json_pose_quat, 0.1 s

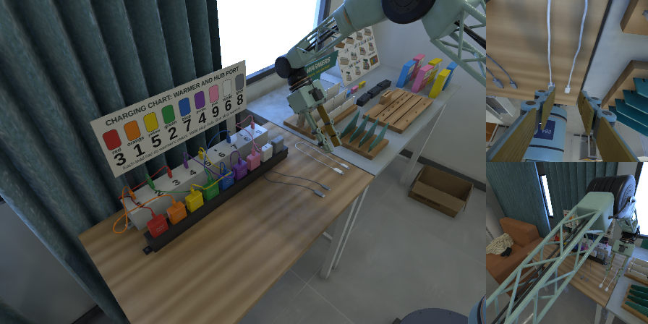R 757 -111 74, -69 2 -72, -3 -100 0, 46. Camera 370 715 744, 55 -51 -66, -69 -72 -2
{"arm": {"position": [0.757, -0.111, 0.074], "rotation": [0.005, -0.927, 0.013, 0.375], "gripper": 0.046}}

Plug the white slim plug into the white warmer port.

{"arm": {"position": [0.731, -0.111, 0.058], "rotation": [0.004, -0.927, 0.013, 0.374], "gripper": 0.024}}
